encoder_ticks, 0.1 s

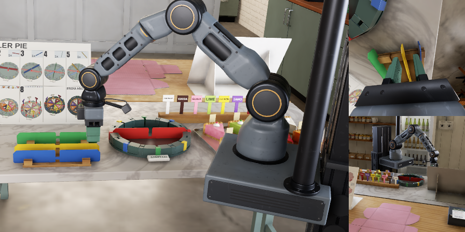R joints 0 45 90 0 45 153, 570 -3 81, 0 0 -100, -45 89 0, 30. Torso joints 524. Base. Camera 0 1353 721, 21 -91 -36, -96 -26 8
2051,2564,3072,2044,2558,3791,30,524,0,0,2048

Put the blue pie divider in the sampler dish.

2001,2616,2970,2049,2604,3842,30,524,0,0,2048
